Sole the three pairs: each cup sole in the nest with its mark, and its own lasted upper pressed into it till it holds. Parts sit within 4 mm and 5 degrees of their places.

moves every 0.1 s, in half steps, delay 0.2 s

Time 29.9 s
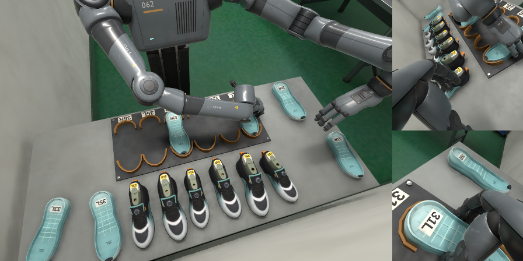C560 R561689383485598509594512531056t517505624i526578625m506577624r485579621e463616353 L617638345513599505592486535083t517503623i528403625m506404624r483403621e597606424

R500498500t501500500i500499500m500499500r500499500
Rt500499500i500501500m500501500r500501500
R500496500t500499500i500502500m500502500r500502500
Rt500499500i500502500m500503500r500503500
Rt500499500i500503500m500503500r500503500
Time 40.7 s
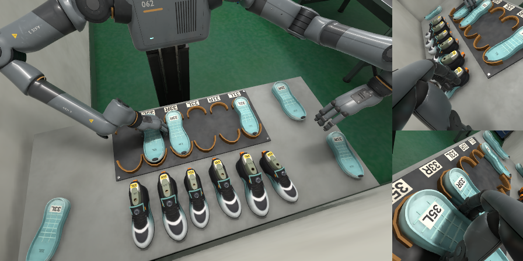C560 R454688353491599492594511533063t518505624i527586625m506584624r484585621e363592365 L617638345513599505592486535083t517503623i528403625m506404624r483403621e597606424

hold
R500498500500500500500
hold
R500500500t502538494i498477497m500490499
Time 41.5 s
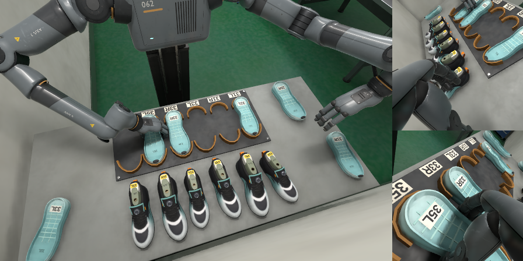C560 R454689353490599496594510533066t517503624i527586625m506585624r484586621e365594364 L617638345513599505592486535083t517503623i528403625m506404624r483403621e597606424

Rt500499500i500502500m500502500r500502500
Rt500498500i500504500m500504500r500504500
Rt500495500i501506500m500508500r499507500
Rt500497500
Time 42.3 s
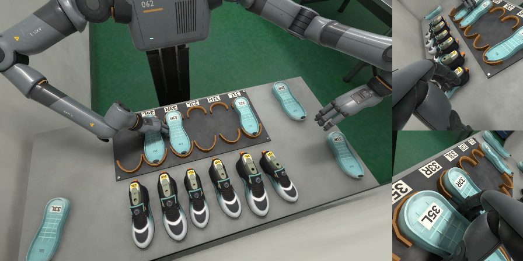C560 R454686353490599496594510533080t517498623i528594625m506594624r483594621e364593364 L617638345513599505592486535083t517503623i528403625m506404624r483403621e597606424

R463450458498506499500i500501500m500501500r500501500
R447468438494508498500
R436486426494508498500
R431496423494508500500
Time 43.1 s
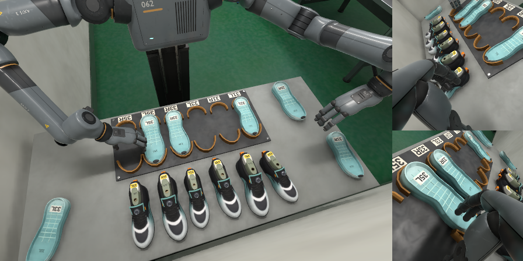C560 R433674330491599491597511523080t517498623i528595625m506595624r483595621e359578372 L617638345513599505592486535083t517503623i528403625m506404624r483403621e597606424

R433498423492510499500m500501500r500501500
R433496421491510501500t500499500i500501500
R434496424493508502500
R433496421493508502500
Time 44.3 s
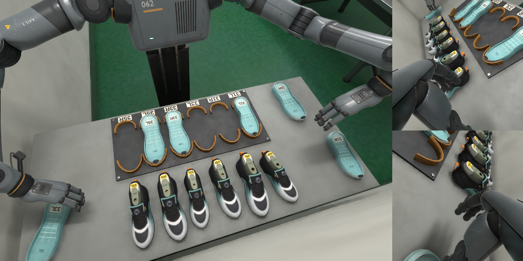C560 R387671276487596477599513499083t517497623i528596625m506597624r483597621e364590364 L617638345513599505592486535083t517503623i528403625m506404624r483403621e597606424

R451514444495508503500
R469512465
R490504486
hold
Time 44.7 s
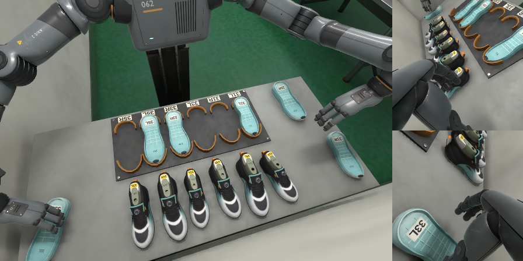C560 R377673264486596474599513494084t517496623i528597625m506597624r483597621e371597356 L617638345513599505592486535083t517503623i528403625m506404624r483403621e597606424

R499500502
hold
hold
R501516498
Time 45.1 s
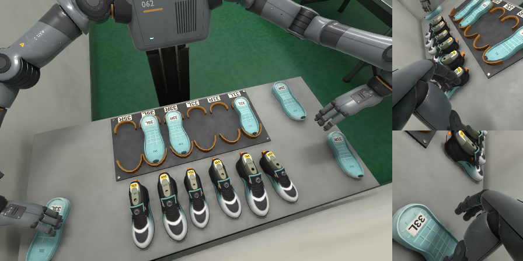C560 R376673263485595474599514493084t517496623i528597625m506597624r483597621e373598355 L617638345513599505592486535083t517503623i528403625m506404624r483403621e597606424

R499534497
R499550497497500501500
R496558499t500502500i500499500m500499500
R496556501t500503500r500496500
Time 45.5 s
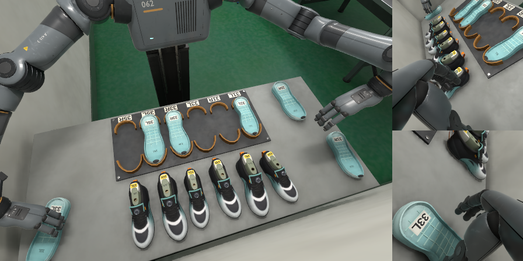C560 R376680263485595473599514493084t517496623i528597625m506597624r483597621e377602353 L617638345513599505592486535083t517503623i528403625m506404624r483403621e597606424

R498546499500502500500t500512501i500494501m500496500r501494500
R501532498t500504500i500497500r500498500e537526485
R501514498t500507500i499492500m500492500r500495500e520512492
Rt500498500i499490500m500488500r501491500
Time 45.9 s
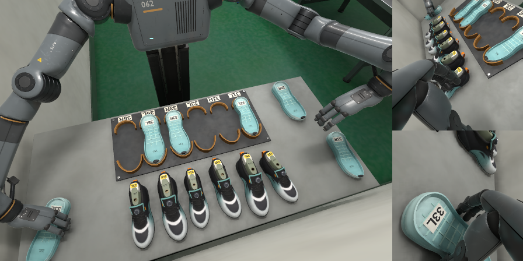C560 R375689263485595473599513493073t517504624i528593625m506594624r483592621e386610349 L617638345513599505592486535083t517503623i528403625m506404624r483403621e597606424

Ri499488500m500488500r501489500
Ri499488500m500495500r501490500
Rt500507500i500498500r500497500
Rt501525499i500493500m500496499
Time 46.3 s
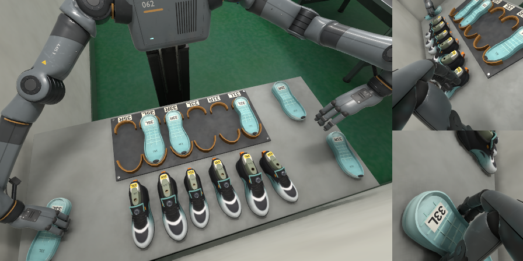C560 R376689263485595473599513493065t517501624i527583625m506582625r484582621e387610349 L618638345513599505592486535083t517503623i528403625m506404624r483403621e597606424

Rt502541494i499485498m500492498r500496499
R499504502t502543492i498479497m500489498r500493499
R505488504t503543491i498475496m500486497
R513464506499498502500m500485497
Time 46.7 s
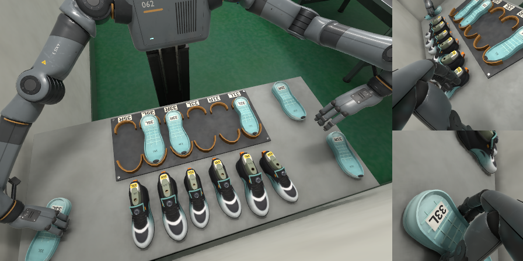C560 R375689263485595473599514492060t517507624i527584625m506583624r484583621e386610349 L618638345513599505592486535083t517503623i528403625m506404624r483403621e597606424

R527448513e431456538
R556450527500496500500
R581452535498492499500
R591458542498492499500
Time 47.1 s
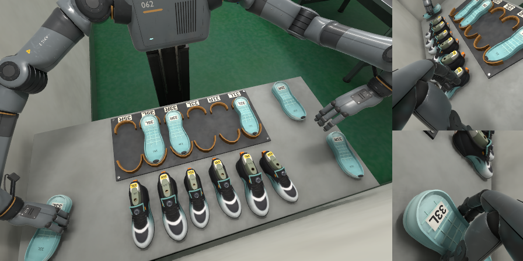C560 R382681266484595473599515494059t517507624i527584625m506582624r484583621e372601357 L617637345513599505593486535083t517503623i528403625m506404624r483403621e597606424

R593460545498494499500
R594458546499494497500
R591456549499492497500
R589458550501492498500
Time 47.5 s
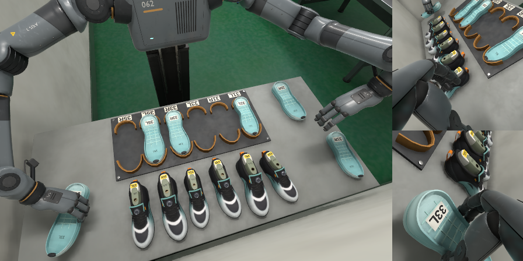C560 R402672275486594470599515498059t517507624i527584625m506582624r484583621e364590364 L617638345513599505592486535083t517503623i528403625m506404624r483403621e597606424

R588460552500494500500
R589462555498494499500
R587468556499492497500
R586476558501492498500
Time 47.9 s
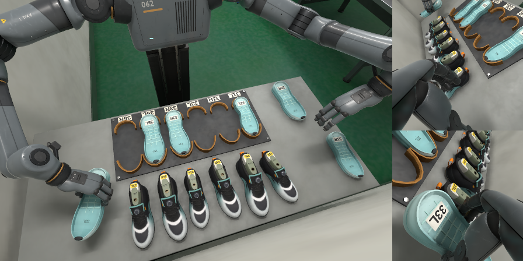C560 R420664285487594469599515503059t517507624i527584625m506582624r484583621e362584366 L617638345513599505592486535083t517503623i528403625m506404624r483403621e597606424

R588480560500494500500
R586488564498494499500
R586494566498492499500
R585496568501492498500
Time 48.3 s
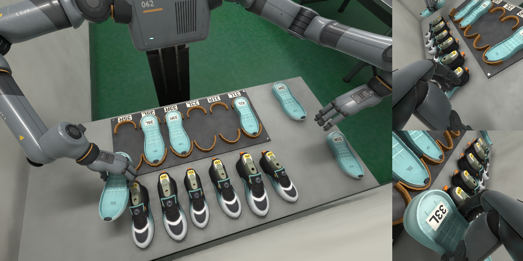C560 R439659298489594467599515507059t517507624i527584625m506582624r484583621e362579365 L617638345513599505592486535083t517503623i528403625m506404624r483403621e597606424

R585500570501494498500
R584502572498494499500
R579500572498494499500
R577496574500494500500
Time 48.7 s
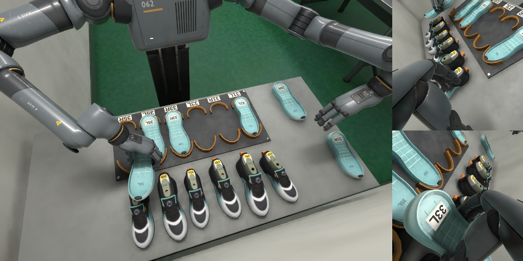C560 R460659314491593465598514513059t517507624i527584625m506582624r484583621e366582359 L617638345513599505592486535083t517503623i528403625m506404624r483403621e597606424

R578496576500494500500
R576502577498494499500
R574512577499494497500e548540461
R571522578499494497500
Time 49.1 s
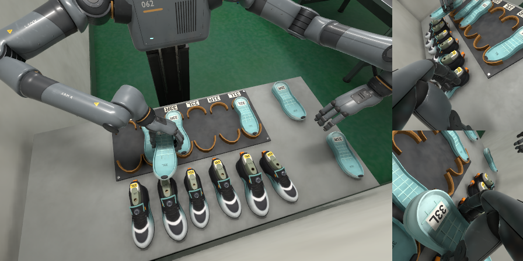C560 R477660331492593464597515517059t517507624i527584625m506582624r484583621e374589352 L617638345513599505592486535083t517503623i528403625m506404624r483403621e597606424

R569530577498494499500e558578477
R567536579500494500500e557610500
R564540576501494498500e555624524
R562542573499496497500e558624542
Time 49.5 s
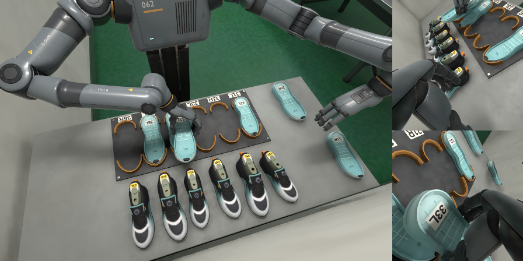C560 R493666348495593463597514522059t517507624i527584625m506582624r484583621e386606347 L618638345513599505592486535083t517503623i528403625m506404624r483403621e597606424

R560544568498496499500e557614557
R547546555498496499500e544594565
R533542540e527568559
R515524520e512534533
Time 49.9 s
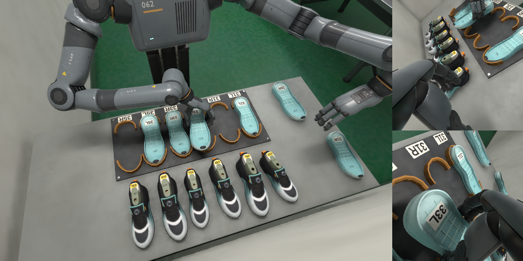C560 R505675361496592462596514524059t517507624i527584625m506582624r484583621e396626355 L617637345513599505592486535083t517503623i528403625m506404624r483403621e597606424

R503508505t504542490e503510511
hold
hold
R499508502499492496500
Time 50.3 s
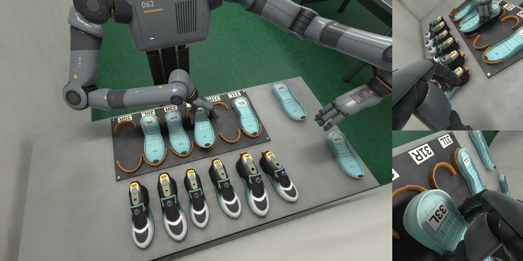C560 R508680365496592462596514525059t517507624i527584625m506582624r484583621e400635363 L617638345513599505592486535083t517503623i528403625m506404624r483403621e597606424

R499520504499488491500t504541491i498476496m500486497
R498528508t504539492i498477496m500487497
R496526511t504537493i498478497m500487498
R494518517502500501500t503536494i498479497m500488498r500494499
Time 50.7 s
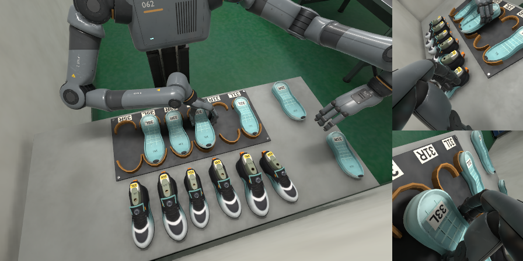C560 R508684366502592461595511530059t517507624i527584625m506582624r484582621e397635364 L617638345513599505592486535083t517503623i528403625m506404624r483403621e597606424

R494512517506500502500
R497510510512500502500t502535494
R500512500516500503500
R501508498t502537494
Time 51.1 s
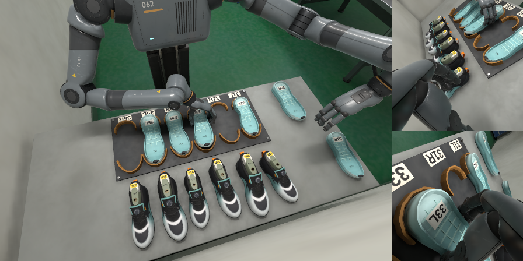C560 R507687369501593464595510530060t518507624i527584625m506582624r484582621e397636366 L618638345513599505592486535083t517503623i528403625m506404624r483403621e597606424

hold
hold
Rt502529496i499484498m500491498r500495500
Rt501510500i500495500m500497500r500499500
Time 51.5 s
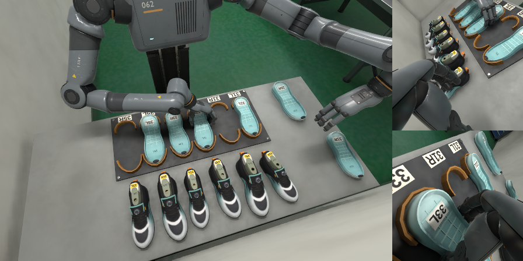C560 R507688369500595470595510531060t517506624i527584625m506582624r484582621e397635365 L617638345513599505592486535083t517503623i528403625m506404624r483403621e597606424

R500498500t500499500i500501500m500501500r500501500
R500496500t500499500i500502500m500501500r500501500
Rt500499500i500502500m500502500r500502500
Rt500499500i500502500m500502500r500503500
Rt500496500i500505500m500506500r499506500
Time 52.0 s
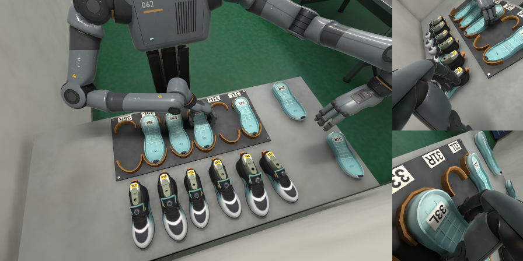C560 R507688369500595470595510531064t517504624i527586625m506583625r484583621e397635365 L617638345513599505592486535083t517503623i528403625m506404624r483403621e597606424

Rt500495500i501506500m500507500r499507500
Rt500498500i500503500
R498494499t500501500i500501500 L501502504t500501500
R496466499e499488485 L500516527499500502500e507492536
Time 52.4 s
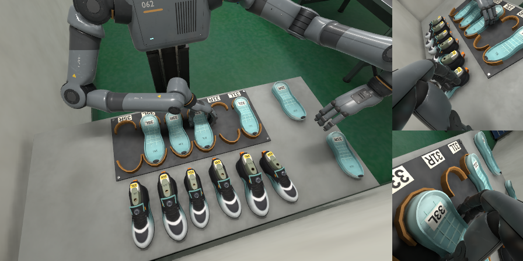C560 R507688369500595470595510531074t517500624i528591625m506590625r484590621e397635365 L617638345513599505592486535083t517503623i528403625m506404624r483403621e597606424

R490440492502500501500t500502500 L497530554501502504500m500499500e510490564
R464438474503500503500 L495540574503502505500
R434452451505502504500 L496544583502502507500i500499500r500499500
R419464440505502504500 L494546582502502507500
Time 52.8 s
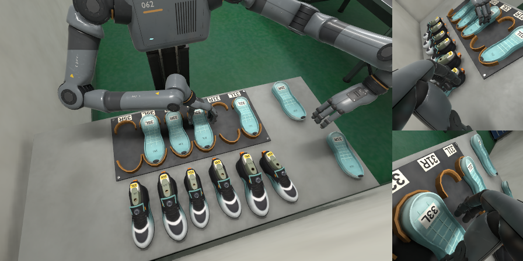C560 R505679367500596470595509531073t517501623i528591625m506591625r483591621e394631361 L617642353511599506593488535084t517504623i528403625m506403624r483403621e598605436

R414470434505502504500 L494548582504502508500t500501500m500499500
R415472432505504504500e427428505 L496548583504502508500
R416470435507504504500e434424510 L498548583504502508500
R416470435507504504500 L498548583504502508500
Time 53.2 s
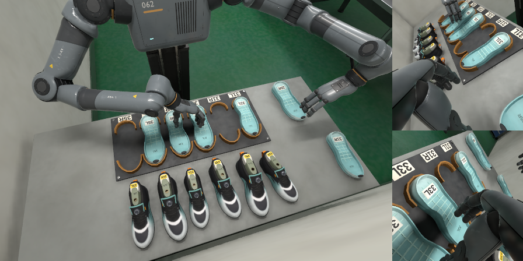C560 R487670354497596474595511530073t517502623i528591625m506591625r483591621e378617361 L616653372506600507594492533085t517504623i528402625m506402624r483402621e596608452

R417472433506504502500 L496548583504502508500i500499500m500499500r500499500
R415474432505504504500 L494548582504502506500
R415472432507504504500 L497548581504502506500t500501500
R417472433507504504500 L497544575504502506500
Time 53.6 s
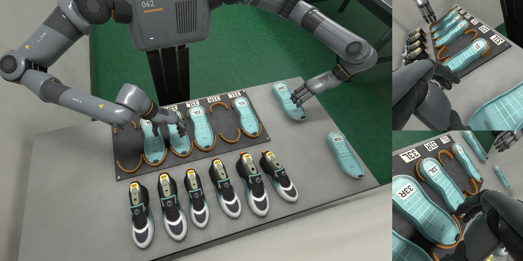C560 R469664339495598478596511527073t517502623i528591625m506591625r483591621e366602366 L615664390500600509595497532087t517505623i528402625m506402625r483402621e591609465

R417472433505504504500 L498536565503500505500
R417472433505504504500 L498522537
R415472432507504504500
R414472430507504504500 L500500500502502501500
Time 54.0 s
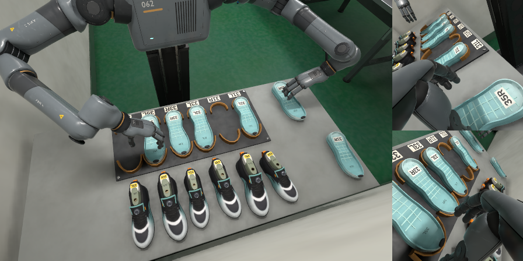C560 R451657325492598483596512525073t517502623i528591625m506591625r483591621e360591371 L614672406496599511595500532088t517506623i528401625m506401625r483402621e587611472

R416472430505504504500
R419470433505504504500
R418470435505502504500
R417470433505504504500
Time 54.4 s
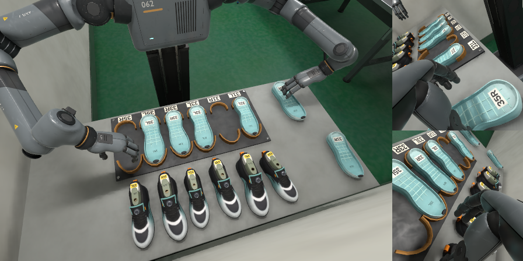C560 R432650310490599488597513523073t517502623i528591625m506591625r483591621e359587372 L614673406496599511595500531088t517506623i528401625m506401625r483402621e587610472

R417472433507504504500
R415470432507504504500
R415470432505504504500
R420472436505504504500
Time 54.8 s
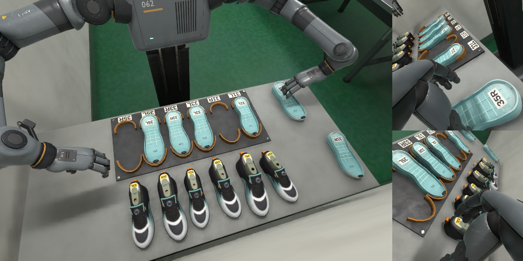C560 R413643296488599493597513521073t517502623i528591625m506591625r483591621e361587367 L614673406496599511595500531088t517506623i528401625m506401625r483402621e587610472

R432476444505504504500
R459486465
hold
L500500500
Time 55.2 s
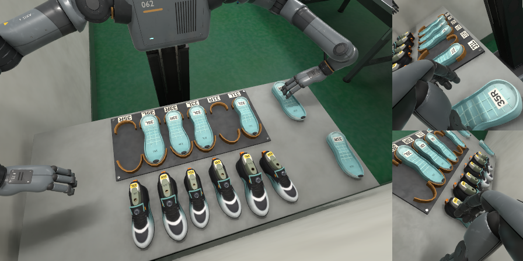C560 R397637283487599497597513519073t517502623i528591625m506591625r483591621e366588360 L614673406496599511595500531088t517506623i528401625m506401625r483402621e587610472

hold
R500500500 L500504500
L497522501
L494542500
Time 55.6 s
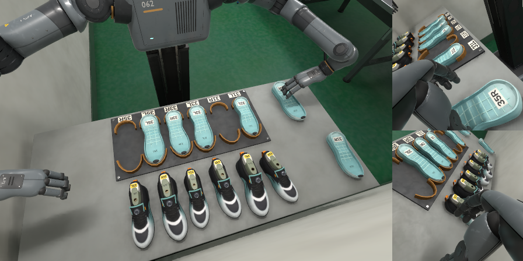C560 R397637283486599497597514519073t517502623i528591625m506591625r483591621e366588360 L614673406496599511595500531088t517506623i528401625m506401625r483402621e587610472

L493556502
L497560503502500501500t500496500i500503500m500503500r500503500
L499554502t500494501i500502500m500501500r500504500
L498546499t500486502i500507501m500504500r501506500
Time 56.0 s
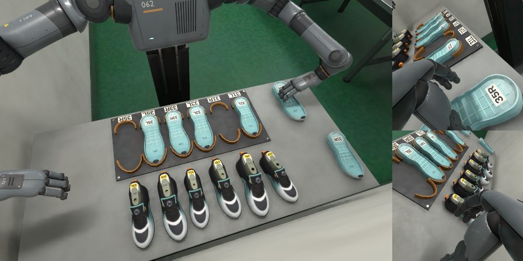C560 R396638282486599497597514519073t517502623i528591625m506591625r483591621e366588360 L613682406496599512595500531088t517506623i528401625m506401624r483402621e586615470

L500528500t500495500i500504500m500504500r500503500
L500510500t500493500i499508500m500510500r501507500
Lt500493499i499509499m500512500r500501500
Lt500491500i499511500m500512500
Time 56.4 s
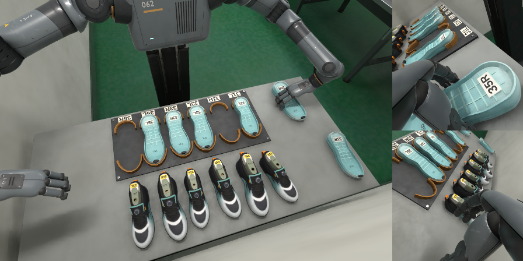C560 R397638282486599497597514519073t517502623i528591625m506591625r483591621e366588360 L613691406496599512595500531072t517495624i528408625m506406624r483406621e585617468

Li500503500m500501500r500502500
Lt501474497i499510500m500503499r500504500
Lt503458492i499519499m500508499r500506500
Lt503458491i498521498m500511498r500506500
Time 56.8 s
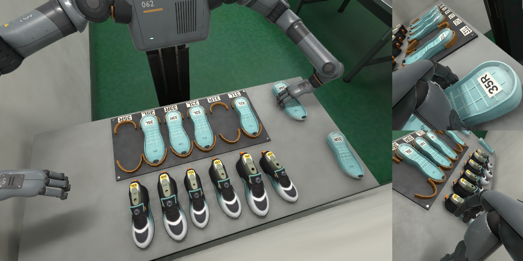C560 R396637282486599497597514519073t517502623i528591625m506591625r483591621e366588360 L613691406496599512595500531065t517494624i527413625m506412625r483409621e585617468

L498494499t504457490i498526497m500515498r500507500
L495468496
L487442489
L461444466498500499500e504484514
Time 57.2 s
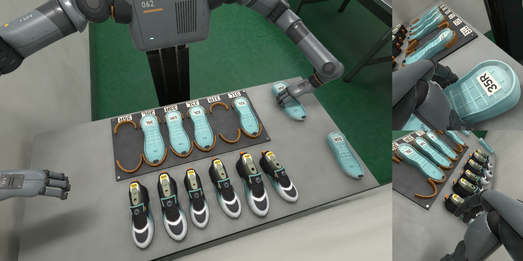C560 R397638282486599497597514519073t517502623i528591625m506591625r483591621e366588360 L613690406496599512595500531063t517491624i527412625m506412624r483409621e585616468

L437460442e504496501
L424472431t504460491i498524497m500514498
L422474428
L421474428497500501500t503462492i498522498m500513498
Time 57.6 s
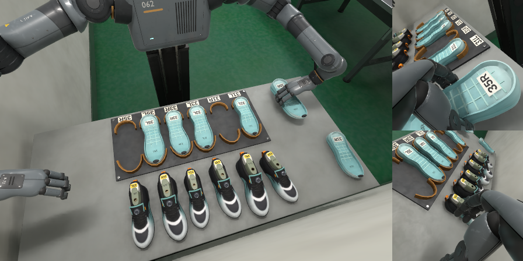C560 R396637283486599497597514519073t517502623i528591625m506591625r483591621e366588360 L605680399497599512595500531063t517492624i527412625m506412624r483409621e586614470

L417474431
L416472435497500501500t503463492m500512498
L416472437i498521498
L413472438497500501500
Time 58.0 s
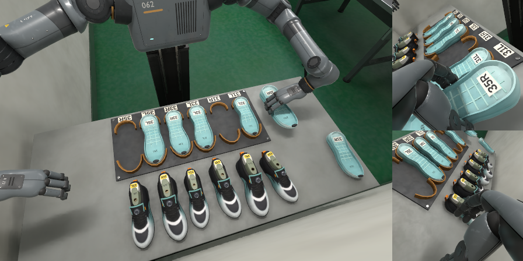C560 R397637282486599497597514519073t517502623i528591625m506591625r483591621e366588360 L585674382497599511595500530063t517492624i527413625m506412624r484410621e587618463

L412472440
L413472444496500501500t503464493
L412474446
L409476449t503465493i499520498
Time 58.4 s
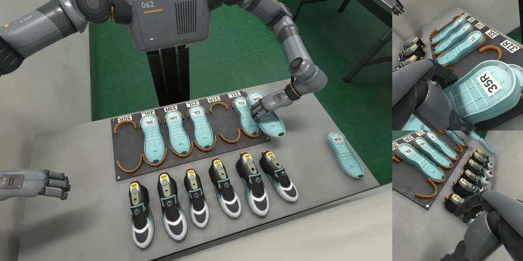C560 R396638282486599497597514519073t517502623i528591625m506591625r483591621e366588360 L566667368497599510595500530063t517492624i527413625m506412624r484410621e587622454

L405476450m500511499r500505500
L402478453497502501500
L401482455t503465494
L400486459
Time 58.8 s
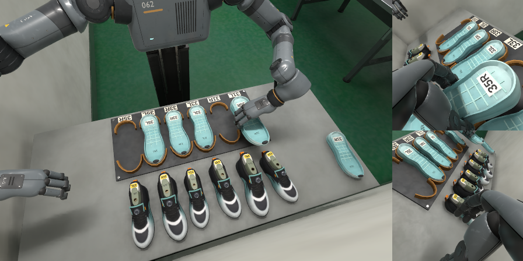C560 R397637282486599497597514519073t517502623i528591625m506591625r483591621e366588360 L548663358497600509595500530063t517492624i527413625m506413624r484410621e587625445

L401490463497500501500e469528439
L399496467496500501500
L397502468
L395504472
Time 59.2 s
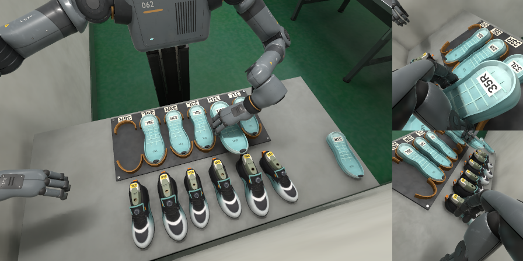C560 R396637282486599497597514519073t517502623i528591625m506591625r483591621e366588360 L526660349498600509596500529063t517492624i527413625m506413624r484410621e582631430

L394504476498500499500
L395502480
L394500484497500501500
L393498486e440518451
